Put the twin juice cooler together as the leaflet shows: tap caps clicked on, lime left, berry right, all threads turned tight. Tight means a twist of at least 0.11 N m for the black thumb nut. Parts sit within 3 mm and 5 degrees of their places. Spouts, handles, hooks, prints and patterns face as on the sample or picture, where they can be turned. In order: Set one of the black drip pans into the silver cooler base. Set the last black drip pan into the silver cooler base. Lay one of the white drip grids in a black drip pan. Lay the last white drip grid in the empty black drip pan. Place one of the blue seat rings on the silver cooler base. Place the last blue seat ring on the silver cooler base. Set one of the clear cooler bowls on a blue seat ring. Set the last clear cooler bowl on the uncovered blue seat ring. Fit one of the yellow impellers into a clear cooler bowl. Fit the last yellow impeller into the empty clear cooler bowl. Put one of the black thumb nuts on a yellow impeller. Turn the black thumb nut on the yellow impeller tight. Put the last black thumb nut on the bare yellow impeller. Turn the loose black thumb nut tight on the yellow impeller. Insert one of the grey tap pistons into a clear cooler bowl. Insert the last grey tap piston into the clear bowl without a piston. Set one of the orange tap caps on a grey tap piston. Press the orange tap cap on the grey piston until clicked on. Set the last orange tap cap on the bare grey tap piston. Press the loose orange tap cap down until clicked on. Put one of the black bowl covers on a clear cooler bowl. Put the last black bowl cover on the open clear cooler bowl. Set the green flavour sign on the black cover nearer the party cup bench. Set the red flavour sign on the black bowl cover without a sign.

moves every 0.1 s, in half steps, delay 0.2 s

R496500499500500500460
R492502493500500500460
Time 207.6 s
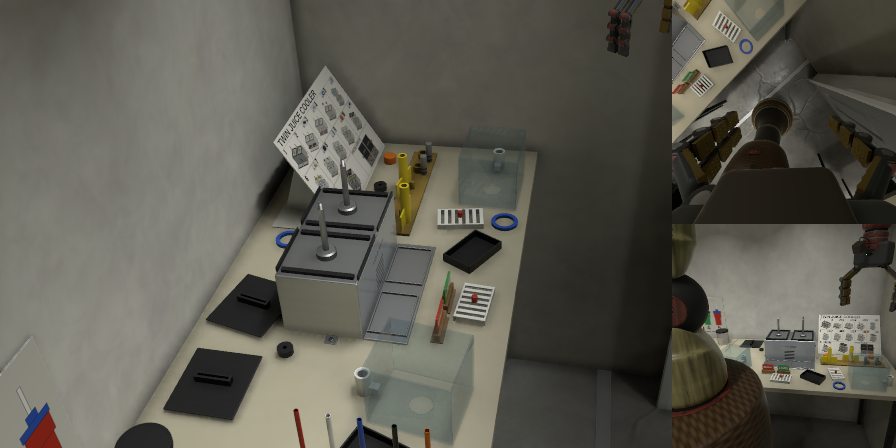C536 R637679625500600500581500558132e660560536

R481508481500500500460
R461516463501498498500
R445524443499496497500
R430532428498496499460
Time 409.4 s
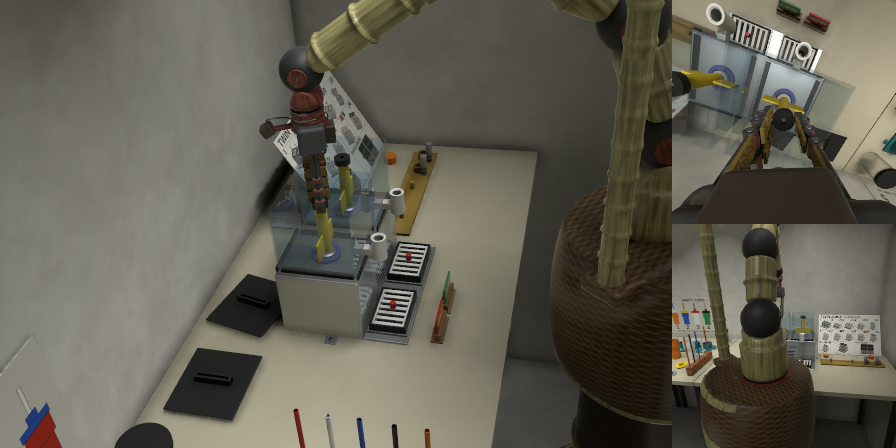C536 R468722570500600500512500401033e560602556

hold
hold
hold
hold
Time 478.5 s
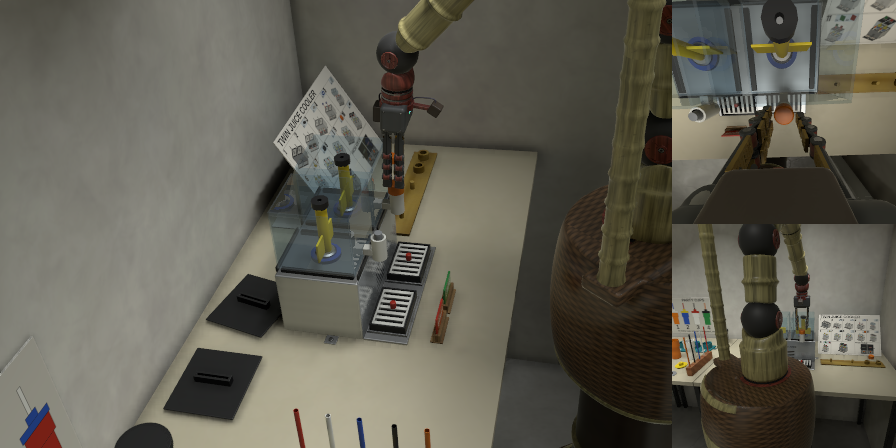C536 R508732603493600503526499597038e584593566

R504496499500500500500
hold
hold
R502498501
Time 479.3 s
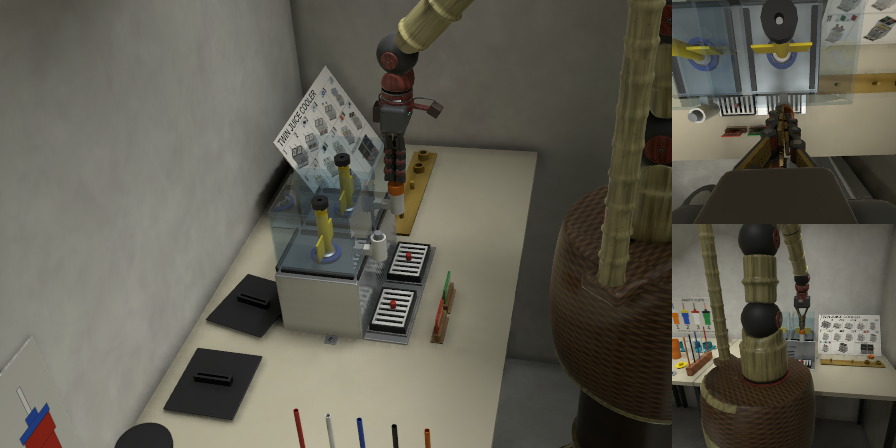C536 R508732603493600502526499597000e584594567

R503504499
hold
hold
R500508500
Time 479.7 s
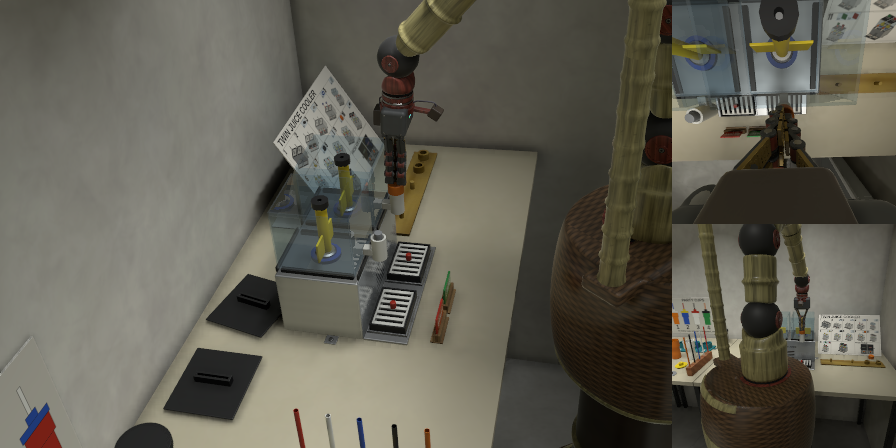C536 R508734603493600502526499597000e583594567

R500516500
R497524501
R495530503
R493536502
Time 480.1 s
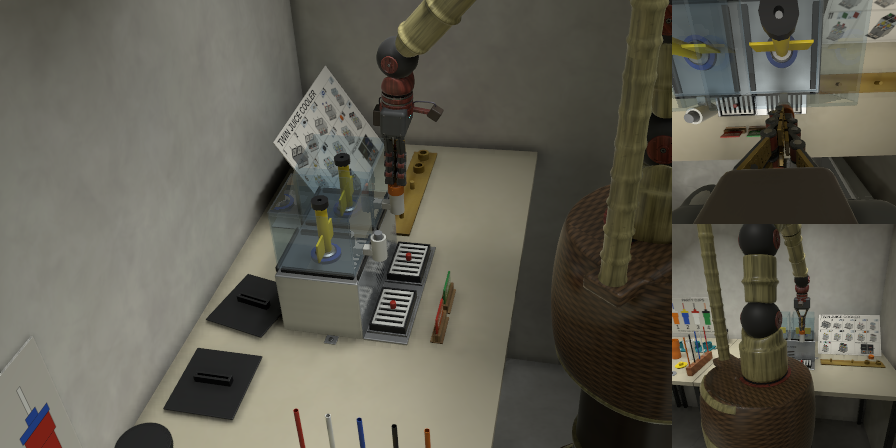C536 R508734603494600502526499597000e582595567

R489542503
hold
R486538504
R489528503
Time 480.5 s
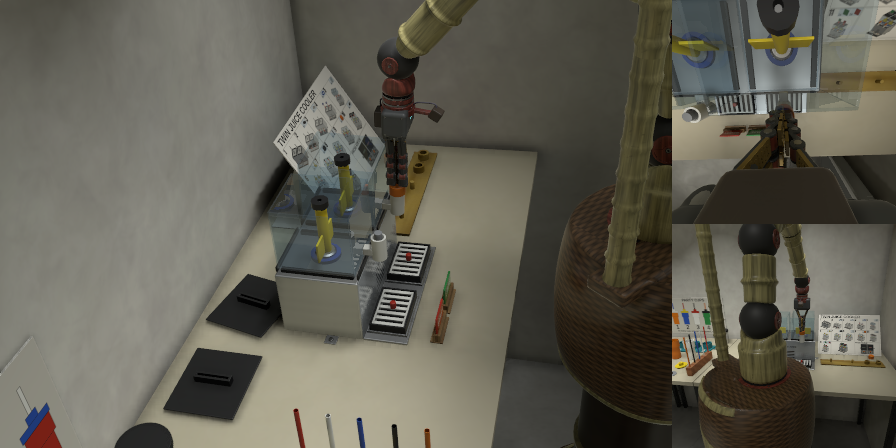C536 R509735603494600502526500597000e580596568

R491516503
R493506502
R498498499
R505494497
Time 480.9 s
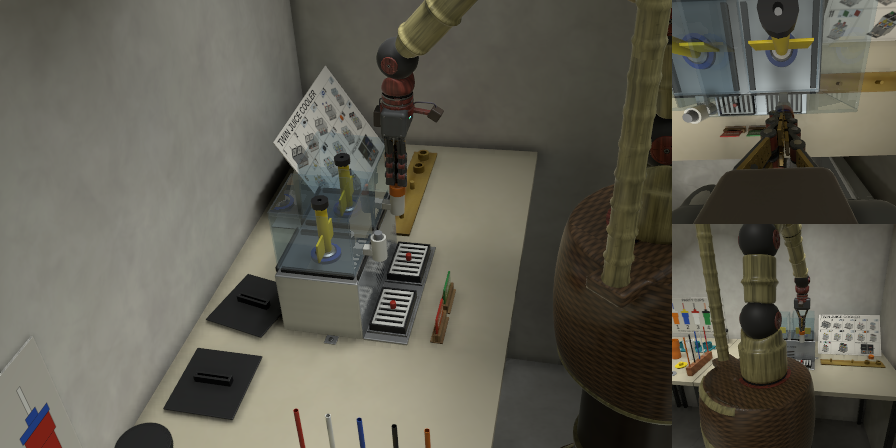C536 R508735603494600502526500597000e580596568

hold
R512500495
hold
hold
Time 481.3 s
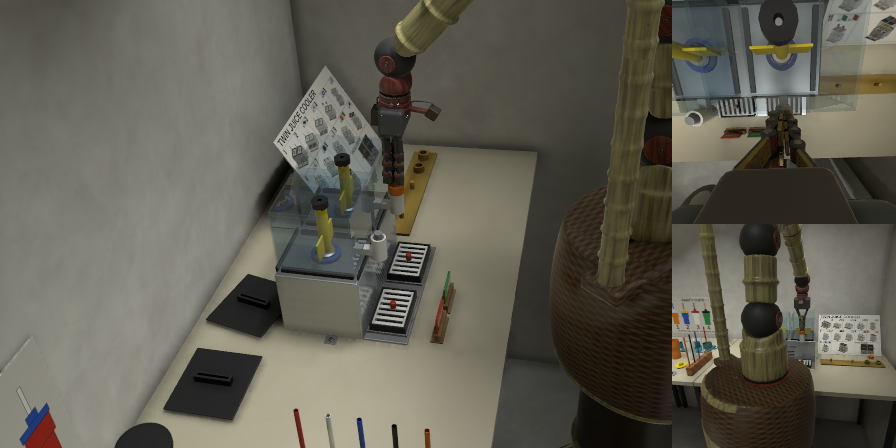C536 R507734603494600502526499597000e582595567

hold
R508490502
R510478507500500500540
R518470522500500500540
